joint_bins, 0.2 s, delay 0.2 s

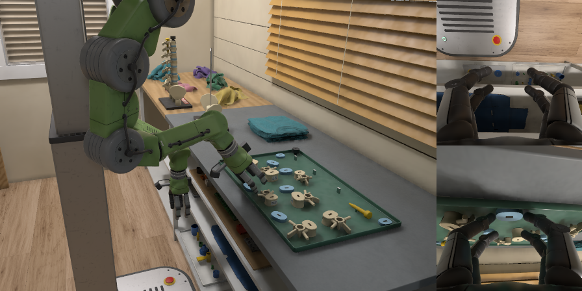R joints -28 -45 26 109 147 67 98, 373 -100 779, 59 7 -81, -12 99 0, 46, tips 19 -30 146, 18 32 146, -18 29 146, -18 -29 146. L joints -4 -19 -11 86 162 66 76, 207 189 532, 0 0 -100, 0 100 0, 59, tips 18 38 146, 18 -38 147, -18 -38 146, -18 38 147. Torso joints 720. Base. Camera -92 -1002 1320, 33 86 -39, 94 -35 2

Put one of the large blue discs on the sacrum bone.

127 127 130 130 127 131 127 51 128 134 125 128 120 123 128 120 124 128 136 124 128 128 128 128 128 128 128 120 128 128 128 128 128 128 128 128 128 128 128 128 128 128 128 128
